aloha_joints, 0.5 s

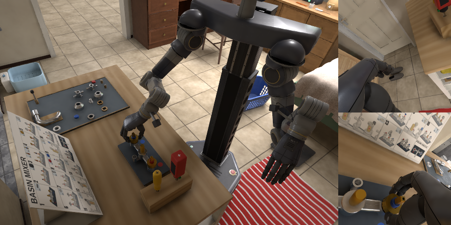R joints 31 41 -67 99 2 -104 73, 515 -176 909, 1 0 -100, 78 -62 1, 32, tips 14 22 124, 24 69 125, 6 70 125, -10 43 56, -22 42 51. L joints 75 30 -33 130 44 -115 -8, 346 351 1016, 0 0 -100, -100 0 0, 96, tips 15 12 123, 21 -106 124, 4 -106 125, -13 -107 122, -28 -104 102. Torso joints 601. Base. Camera 937 320 1693, -58 -43 -70, -62 78 4
[1.315, 0.516, -0.568, 2.274, 0.774, -2.006, -0.141, 1.00, 0.015, 0.012, 0.123, 0.021, -0.106, 0.124, 0.004, -0.106, 0.125, -0.013, -0.107, 0.122, -0.028, -0.104, 0.102, 0.541, 0.720, -1.163, 1.720, 0.034, -1.819, 1.276, 0.34, 0.014, 0.022, 0.124, 0.024, 0.069, 0.125, 0.006, 0.070, 0.125, -0.010, 0.043, 0.056, -0.022, 0.042, 0.051, 0.601, 0.000, 0.000, 0.000]

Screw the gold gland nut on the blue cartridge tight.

[1.315, 0.516, -0.568, 2.275, 0.774, -2.006, -0.141, 1.00, 0.015, 0.012, 0.123, 0.021, -0.106, 0.124, 0.004, -0.106, 0.125, -0.013, -0.107, 0.122, -0.028, -0.104, 0.102, 0.784, 0.711, -1.264, 1.817, 0.237, -1.527, 0.822, 0.44, 0.014, 0.017, 0.124, 0.024, 0.074, 0.125, 0.006, 0.074, 0.126, -0.010, 0.042, 0.056, -0.022, 0.042, 0.050, 0.601, 0.000, 0.000, 0.000]
